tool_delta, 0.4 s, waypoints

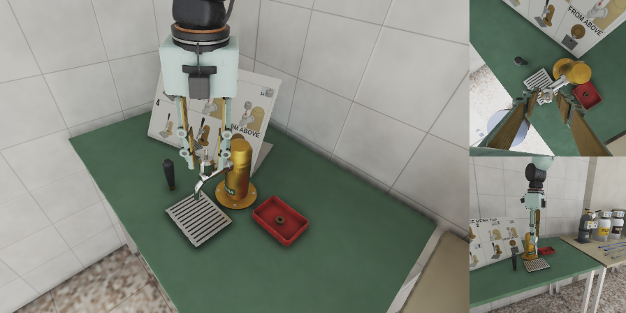R -47 362 418, 0 100 -1, 100 0 0, 50. Camera 558, 3 65 76, 100 -4 0

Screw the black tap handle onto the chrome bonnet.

R499501446500501489500
